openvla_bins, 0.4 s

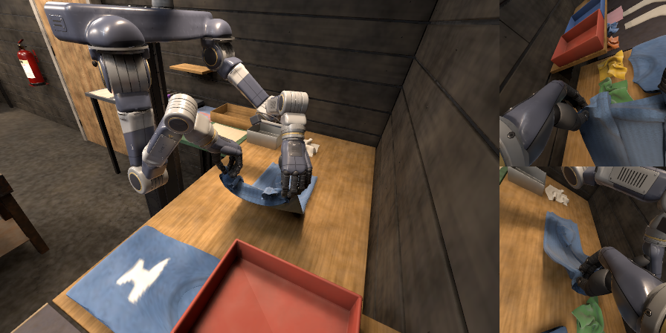R -71 13 687, -2 82 56, 84 -29 46, 0, tips 16 43 122, 21 58 126, 4 54 124, -12 50 122, -28 52 109. L 98 65 628, -5 85 53, -5 -53 85, 1, tips 16 -43 122, 20 -59 126, 4 -58 125, -13 -54 122, -28 -54 110. Base. Camera 1469, 5 -83 -55

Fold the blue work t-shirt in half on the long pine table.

130 108 119 128 128 128 0 128 128 128 128 128 128 128 128 128 128 128 128 128 128 128 131 107 118 128 128 128 0 128 128 128 128 128 128 128 128 128 128 128 128 128 128 128 128 128 128
